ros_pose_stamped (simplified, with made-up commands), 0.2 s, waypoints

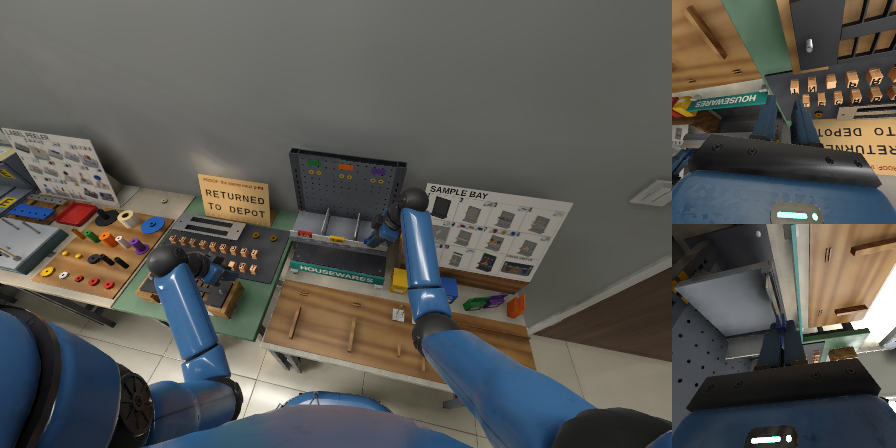R 589 -73 238, 5 37 -93, -99 12 -1, 9. L 451 359 216, 35 -23 -91, 53 85 -1, 24. Base. Camera 106 6 925, 62 5 -78, 8 -100 0
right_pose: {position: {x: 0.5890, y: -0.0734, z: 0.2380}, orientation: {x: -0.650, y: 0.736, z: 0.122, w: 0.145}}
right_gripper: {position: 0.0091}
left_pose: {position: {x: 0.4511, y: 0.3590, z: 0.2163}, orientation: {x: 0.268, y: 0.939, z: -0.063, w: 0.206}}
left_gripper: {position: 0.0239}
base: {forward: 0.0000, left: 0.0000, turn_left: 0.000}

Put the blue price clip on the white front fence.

right_pose: {position: {x: 0.5912, y: -0.0732, z: 0.2356}, orientation: {x: -0.650, y: 0.736, z: 0.122, w: 0.145}}
right_gripper: {position: 0.0001}
left_pose: {position: {x: 0.4511, y: 0.3590, z: 0.2162}, orientation: {x: 0.268, y: 0.939, z: -0.063, w: 0.206}}
base: {forward: 0.0001, left: 0.0001, turn_left: 0.000}
